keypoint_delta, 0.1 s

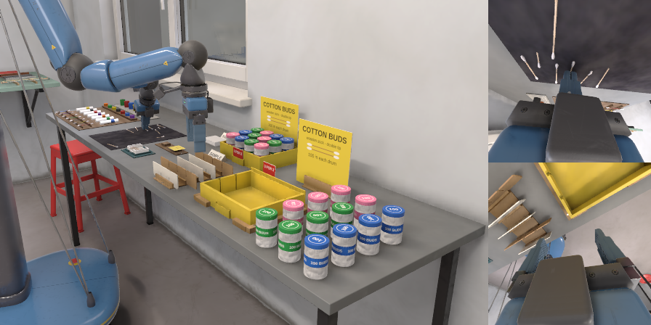R -129 349 1194, 0 100 0, 28 0 -96, 94. L -422 494 1939, -21 91 36, -86 0 -50, 1. Base. Camera 511, 0 32 95, 100 1 0

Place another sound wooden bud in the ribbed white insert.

R500500500 L500496500504501502496501498 B500500500
